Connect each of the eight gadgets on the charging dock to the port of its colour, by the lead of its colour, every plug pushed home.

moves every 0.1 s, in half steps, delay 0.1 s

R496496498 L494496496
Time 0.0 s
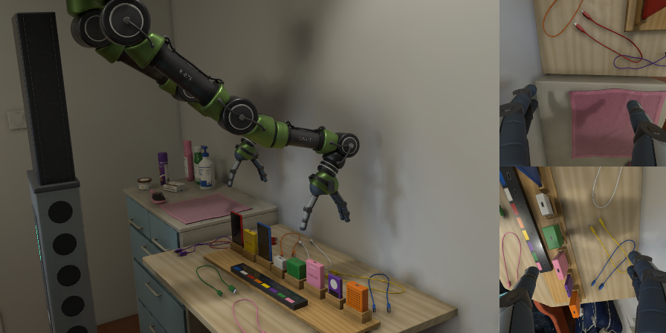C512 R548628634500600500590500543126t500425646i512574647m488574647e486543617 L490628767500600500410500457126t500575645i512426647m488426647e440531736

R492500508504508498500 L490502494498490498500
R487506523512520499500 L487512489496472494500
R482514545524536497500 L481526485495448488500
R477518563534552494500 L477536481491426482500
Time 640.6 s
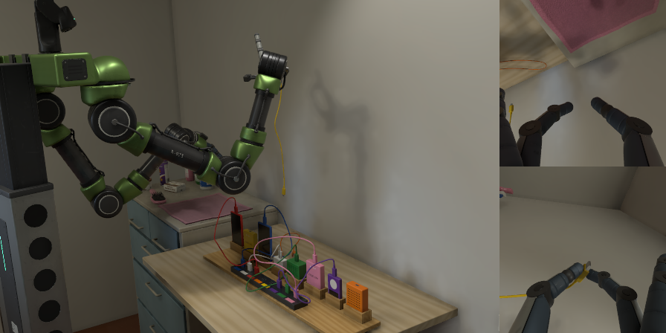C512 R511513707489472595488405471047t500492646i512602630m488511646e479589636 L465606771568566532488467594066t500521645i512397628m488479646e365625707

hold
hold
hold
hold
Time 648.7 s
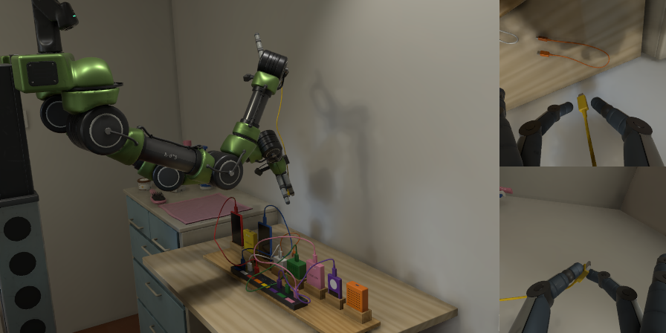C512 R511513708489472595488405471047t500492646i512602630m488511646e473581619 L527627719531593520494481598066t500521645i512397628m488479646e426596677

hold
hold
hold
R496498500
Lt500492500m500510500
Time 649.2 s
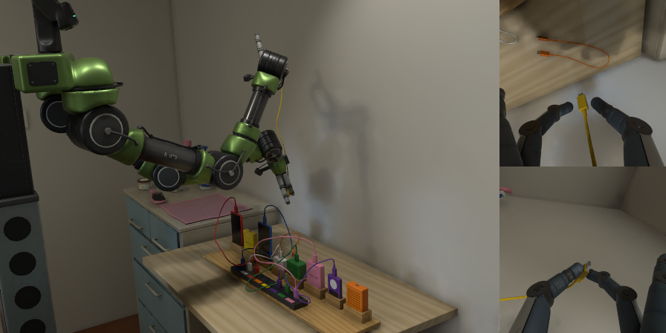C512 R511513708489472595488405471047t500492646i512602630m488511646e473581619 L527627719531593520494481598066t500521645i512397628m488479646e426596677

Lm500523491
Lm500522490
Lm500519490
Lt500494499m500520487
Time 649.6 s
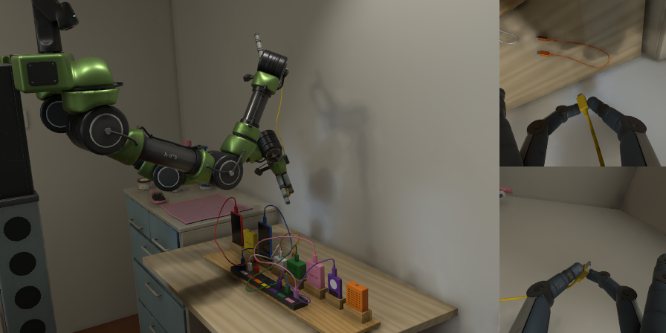C512 R511513708489472595488405471047t500492646i512602630m488511646e472581619 L527627719531593520494481598051t500515646i512397628m488497640e426596677

Lt500497500m500515489
Lt500499500m500506495
Lm500501499
hold
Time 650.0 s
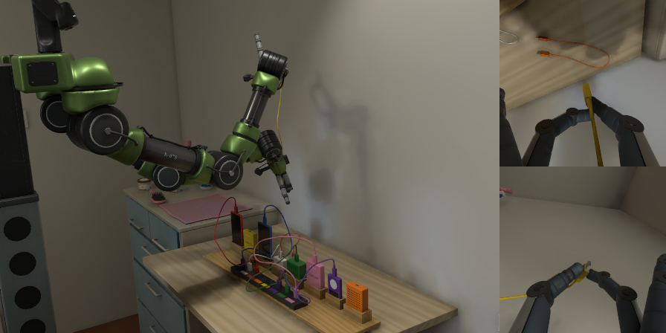C512 R511513708489472595488405471047t500492646i512602630m488511646e473581619 L527627719531593520494481598044t500513646i512397628m488509633e426596677

hold
Lt500507500m500488509
Lm500479511
Lm500478511
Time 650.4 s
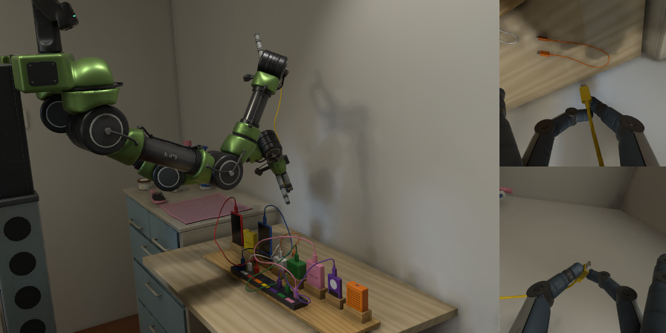C512 R511513708489472595488405471047t500492646i512602630m488511646e473581619 L527627719531593520494481598050t500516646i512397628m488503637e426596677

Lm500480507
hold
hold
Lm500497500
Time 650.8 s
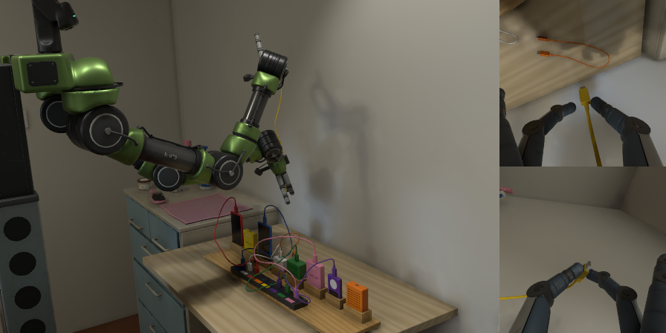C512 R511513708489472595488405471047t500492646i512602630m488511646e473581619 L527627719531593520494481598065t500520646i512397628m488481647e426596677

hold
hold
L485490490500496500500
L472482483500492502500
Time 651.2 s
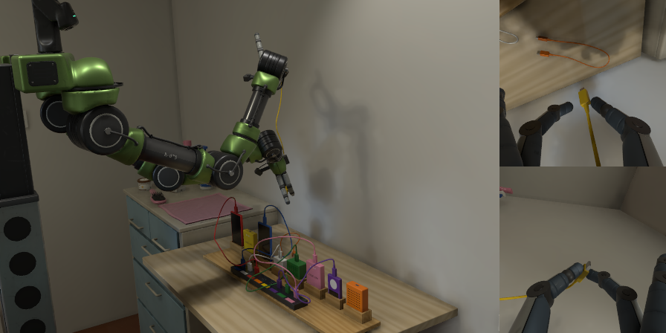C512 R511513708489472595488405471047t500492646i512602630m488511646e473581619 L527627718531593520494481598066t500520646i512397628m488479646e426596677

L460476476500490502500
L458476476500490502500
L470484483
hold
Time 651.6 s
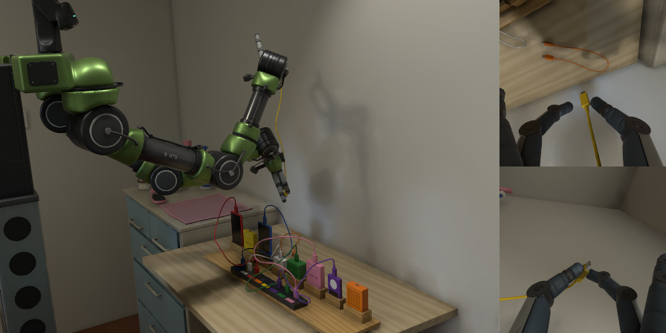C512 R511513708489472595488405471047t500492646i512602630m488511646e473581619 L521623715529593521489481598066t500520646i512397628m488479646e424600675

L494498497
hold
hold
hold
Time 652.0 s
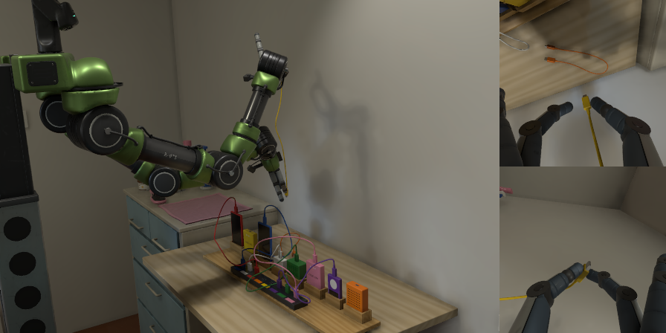C512 R511513708489472595488405471047t500492646i512602630m488511646e473581619 L520623714529593521488481598066t500520646i512397628m488479646e424600675

hold
hold
hold
hold
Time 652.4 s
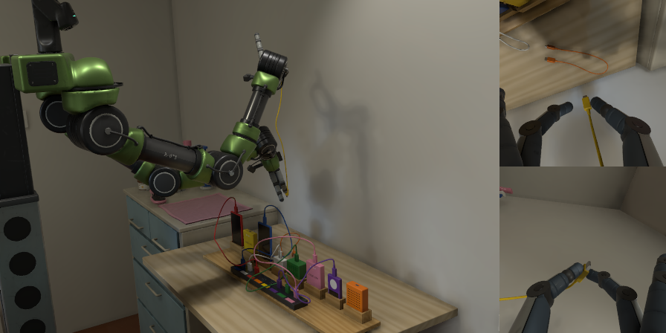C512 R511513708489472595488405471047t500492646i512602630m488511646e473581619 L520623714529593521489481598066t500520646i512397628m488479646e424600675

hold
hold
hold
hold
hold
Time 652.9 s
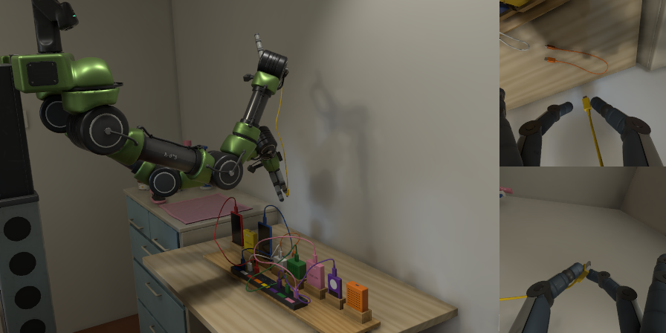C512 R511513708489472595488405471047t500492646i512602630m488511646e473581619 L520623714529593521489481598066t500520646i512397628m488479646e424600675

L503508506500502500500
L511516515498504498500
L518520520
L518516518
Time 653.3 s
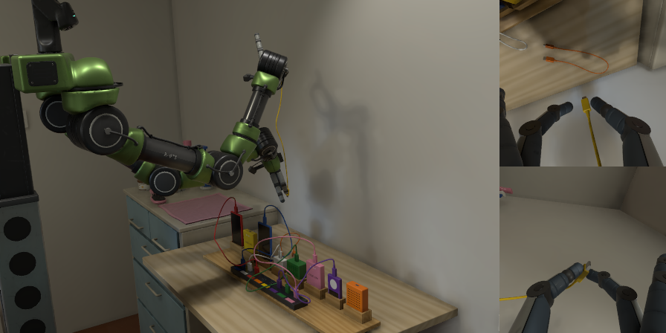C512 R511513708489472595488405471047t500492646i512602630m488511646e473581619 L522625716530593520490482598066t500520646i512397628m488479646e424599676

L513508511
L504502504
L498500500500502500500
hold
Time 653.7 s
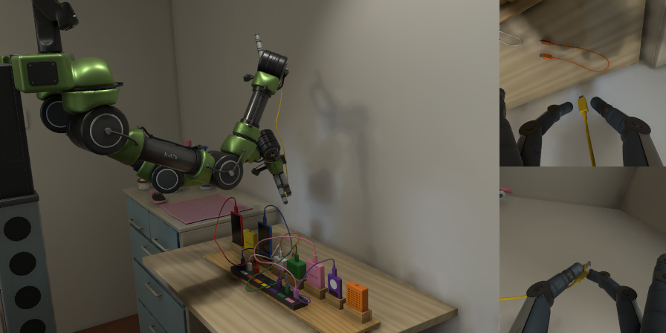C512 R511513708489472595488405471047t500492646i512602630m488511646e473581619 L524627718530593520490482598066t500520646i512397628m488479646e425597677

hold
hold
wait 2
L502498502500502498500
L504498504500504496500
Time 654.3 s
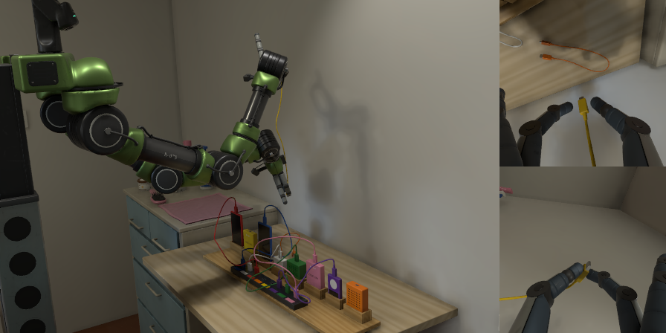C512 R511513708489472595488405471047t500492646i512602630m488511646e473581619 L524627718530593520491482598066t500520646i512397628m488479646e425598677

L504498504
hold
L500498500500502498500
hold
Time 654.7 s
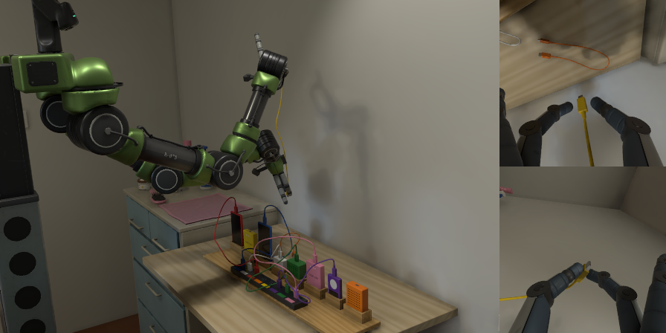C512 R511513708489472595488405471047t500492646i512602630m488511646e473581619 L525627718532593519492482598066t500520646i512397628m488479646e425598677

hold
hold
hold
L502498498502494502500
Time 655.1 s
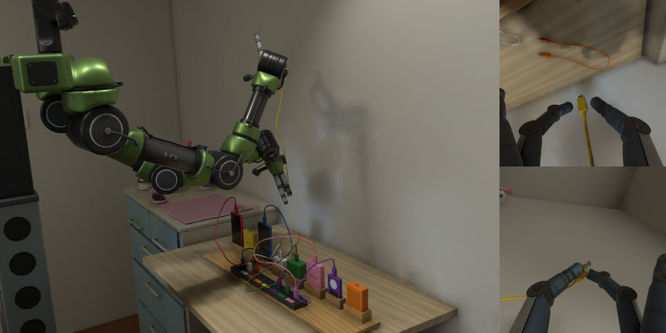C512 R511513708489472595488405471047t500492646i512602630m488511646e473581619 L525627718532593519493482598066t500520646i512397628m488479646e425598677

L504498498502490504500
L504496498
L500498500500494502500
hold
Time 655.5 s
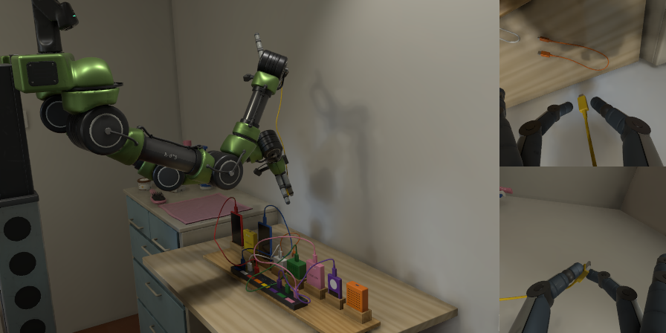C512 R511513708489472595488405471047t500492646i512602630m488511646e473581619 L526627718530593521489481598066t500520646i512397628m488479646e427595677

hold
hold
hold
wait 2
Lt500492500m500513500
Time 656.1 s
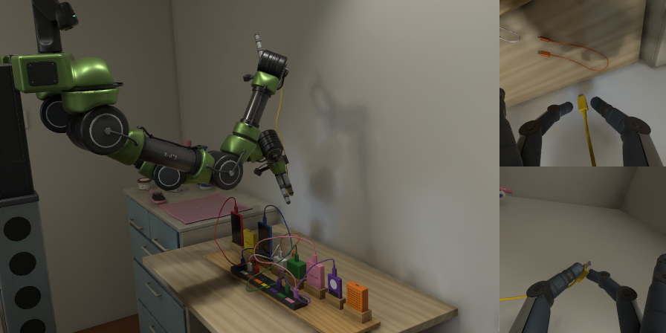C512 R511513708489472595488405471047t500492646i512602630m488511646e473581619 L526627718529593521488482598066t500520646i512397628m488479646e427595677

Lm500523491
Lm500523491
Lm500520489
Lt500494498m500521488
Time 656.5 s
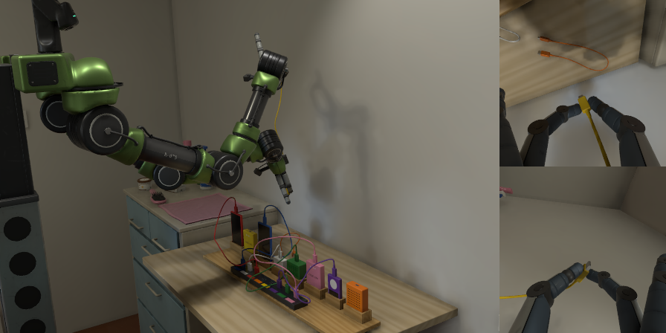C512 R511513708489472595488405471047t500492646i512602630m488511646e473581619 L526627718529593521488482598055t500517647i512397628m488494643e427595677

Lt500489496m500520487
Lt500484494m500520487
Lt500479491m500520487
Lt500476489
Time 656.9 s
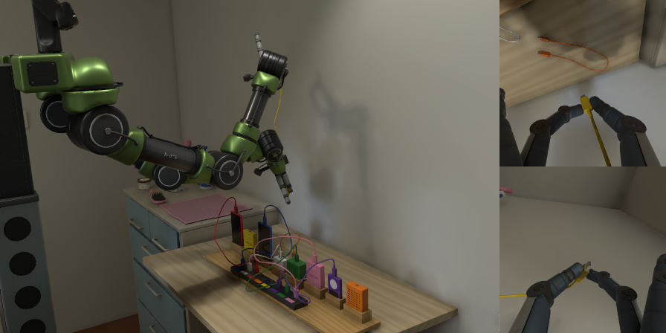C512 R511513708489472595488405471047t500492646i512602630m488511646e473581619 L526627718529593521488482598054t500517647i512397628m488495642e427595677

Lt500473486
hold
hold
hold
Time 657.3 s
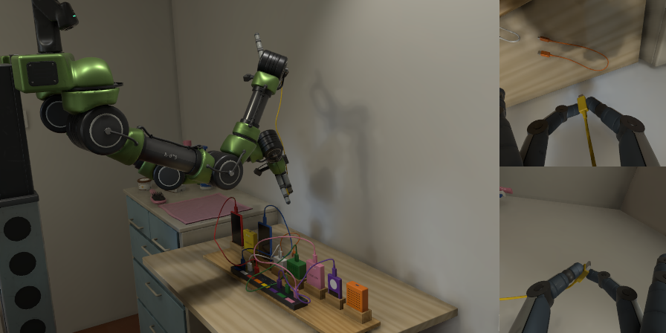C512 R511513708489472595488405471047t500492646i512602630m488511646e473581619 L526627718529593521488482598051t500512644i512397628m488491643e427595677

hold
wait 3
R495518489505502492500 L501474512505496494500
R495538473510506481500 L497456526511492489500
R496558437520516464500 L476452540522482484500
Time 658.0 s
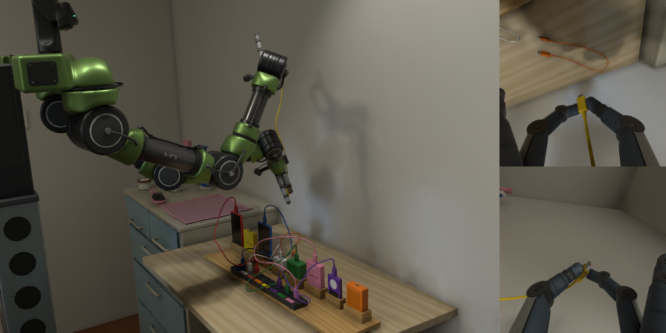C512 R511515707489471595486406470047t500492646i512602630m488511646e471585617 L526625719530593523487480597051t500512644i512397628m488491643e427595677

R498566403527524448500 L449468545528474485500
R492576377528526445500 L422492540529470489500
R487582368524526446500 L408508533527468491500
R477590369517524453500 L401510526521468492500
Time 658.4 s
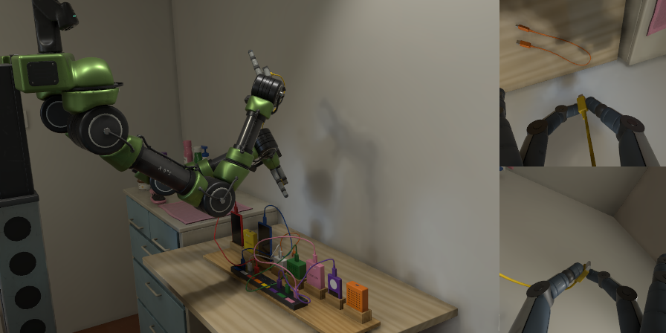C512 R511526691492460591456419461047t500492646i512602630m488511646e462606603 L518620727533585541471468590051t500512644i512397628m488491643e420604676

R466596374512522459500 L401500526517468490500
R454600383510520465500 L405476527515468487500
R443602390507518469500 L409456529514468481500
R432602397503518472500 L413430529510468477500
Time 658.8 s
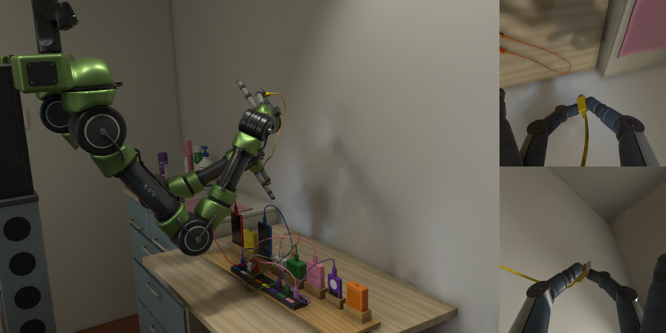C512 R505543669494456590434435463047t500492646i512602630m488511646e443624587 L501619732530578555453462580051t500512644i512397628m488491643e411612675

R423602402499516474500 L415412530509468471500
R414602413497514474500 L417390528508470465500
R407602422493514473500 L417376524506472460500
R400602434489514473500 L420364518502474456500
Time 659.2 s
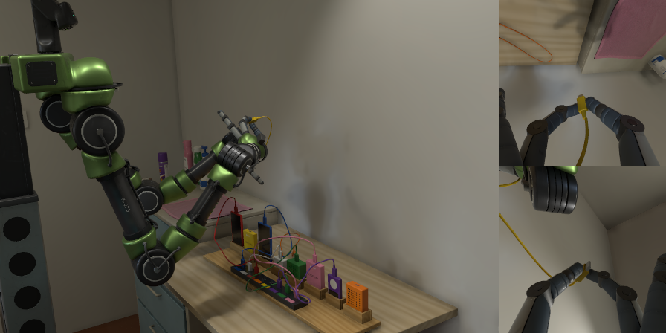C512 R492561652496458590421447471047t500492646i512602630m488511646e417633573 L487604737533569564433469567051t500512644i512397628m488491643e407615676

R395604443483512472500 L423360508501480454500
R394608457477510470500 L432364493498490456500
R399616470471510467500 L446380474496500461500
R409626487463506464500 L475416449494516475500
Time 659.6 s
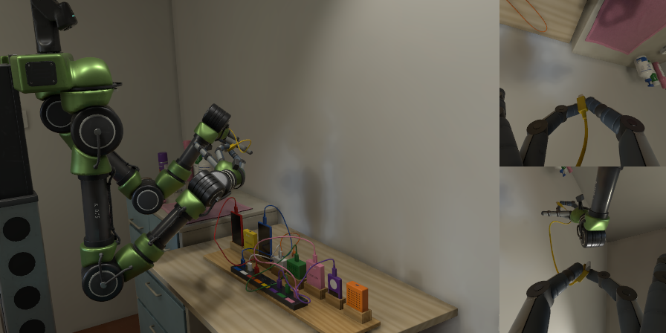C512 R475579643497468595411459483047t500492646i512602630m488511646e387633563 L475580738543559568421489560051t500512644i512397628m488491643e409613678

R422634500458502462500 L505458426493530489500
R441632510454498461500 L536510407491542507500
R458624516455496463500 L555554397492548521500
R476606518461494468500 L561588396495548532500
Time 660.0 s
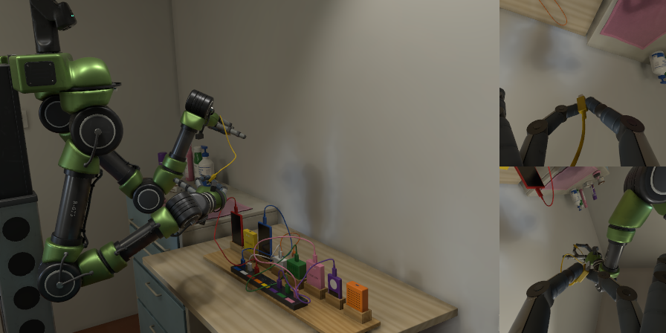C512 R462602643494494600403477493047t500492646i512602630m488511646e371628556 L476574725557560556432495574051t500512644i512397628m488491643e409614673

R486590519467494473500 L557608397497546534500
R494576519472494475500 L546620402497542534500
R498566518476494477500 L537628407497538534500
R500556518478494480500 L527634414497536534500
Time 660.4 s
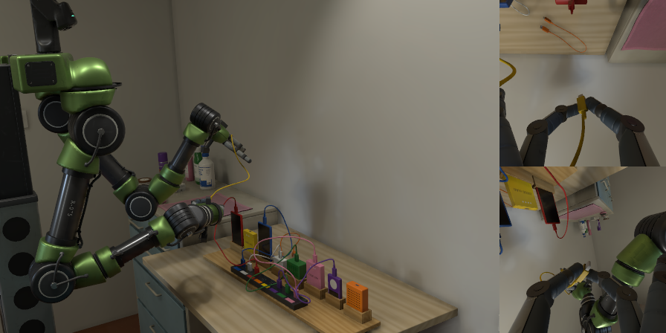C512 R460617646491512599401490492047t500492646i512602630m488511646e371627553 L486590709557571541453487587051t500512644i512397628m488491643e405618668

R502548516480494484500 L518638419497534534500
R504542517483494484500 L510644425497530532500
R507536515485496486500 L503644430497526530500
R505528513489496489500 L496638441497522526500
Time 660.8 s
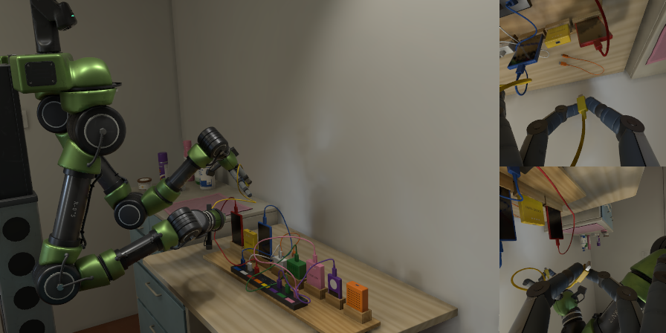C512 R461627649489526596401501489047t500492646i512602630m488511646e375629553 L490618693547583528477480595051t500512644i512397628m488491643e395623663

R505520511491498491500 L492626455498518520500
R501514506 L491600471499512512500
R500506504496500498500 L491572485499506506500
R498502502 L495540493
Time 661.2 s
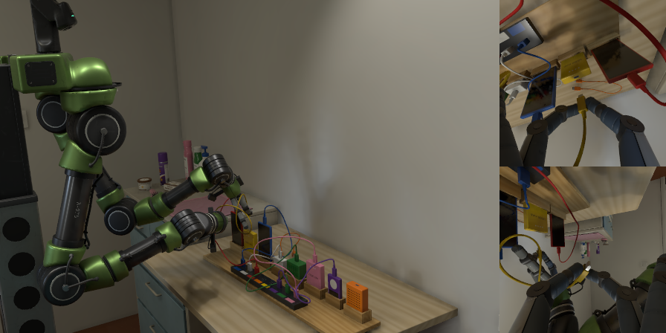C512 R462631651490531594401505487047t500492646i512602630m488511646e377629553 L489639685540589524489479597051t500512644i512397628m488491643e389626662

L496518498498502502500
hold
hold
hold
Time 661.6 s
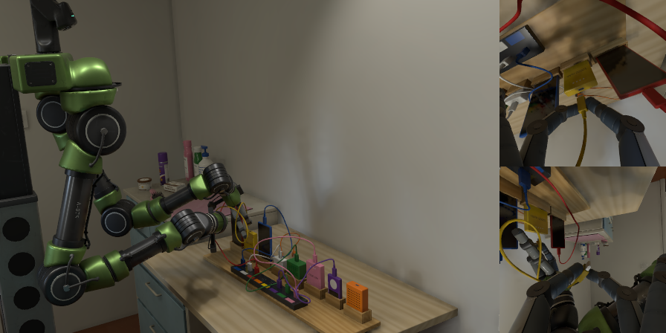C512 R462631651490532594401505487047t500492646i512602630m488511646e377629553 L489642685539589523490480597051t500512644i512397628m488491643e388627662

hold
hold
R498500500
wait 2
R509496495
R517492490
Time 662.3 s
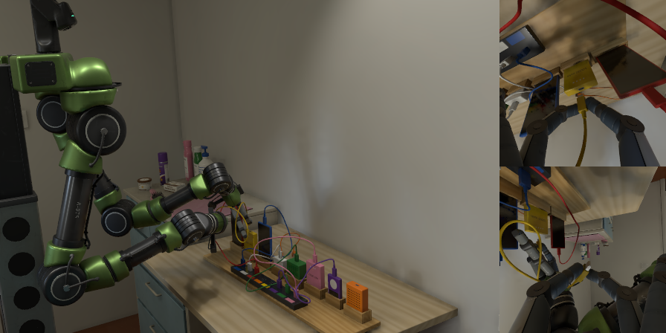C512 R462631651490532594401505487047t500492646i512602630m488511646e377629553 L489642685539589522490480597051t500512644i512397628m488491643e388627662

R525488486
R525486488
R517490492
hold
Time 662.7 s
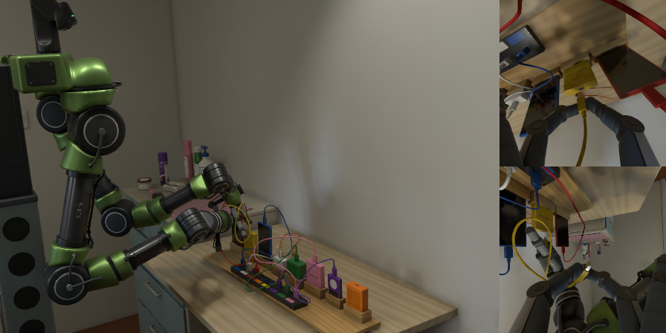C512 R467630649490532594401505487047t500492646i512602630m488511646e379630557 L489642685539589522490480597051t500512644i512397628m488491643e388627662

hold
hold
hold
L504506504
L507514509500502502500
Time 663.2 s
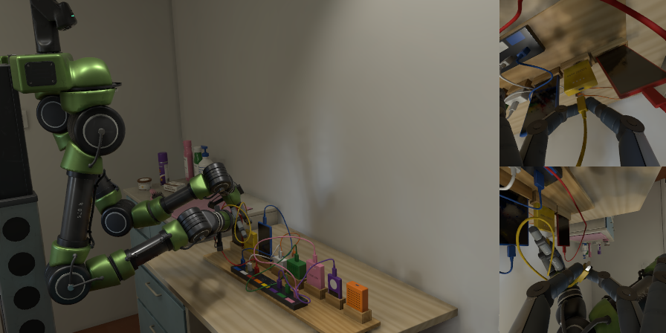C512 R467629649490532594401505487047t500492646i512602630m488511646e379630557 L489643685539589522490480597051t500512644i512397628m488491643e388627662

L507520509
L501520506
L498518502
L498512500
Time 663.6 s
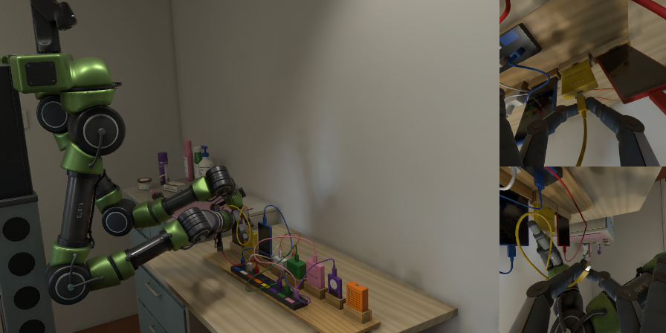C512 R467630649490532594401505488047t500492646i512602630m488511646e379630557 L490646686538590522491480598051t500512644i512397628m488491643e388627663

L498508500502492498500
L498506500502488498500
R500500500 L498506500500502500500t500502502
L498508500500518500500t500503503
